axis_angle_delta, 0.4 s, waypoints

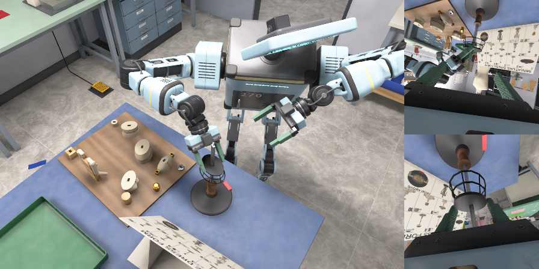R 533 -186 233, 50 40 -77, -62 78 1, 68. L 449 -19 333, 40 -79 -47, 89 45 -1, 110. Base. Camera 1129 -148 1092, -64 -8 -76, -12 99 0

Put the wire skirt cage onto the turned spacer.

right position: 0.0 0.0 -7.7; gripper: 6.2
left position: 0.0 0.0 0.0; rotation: 0.88 0.21 -0.43 0.5
base: 0.0 0.0 0.0
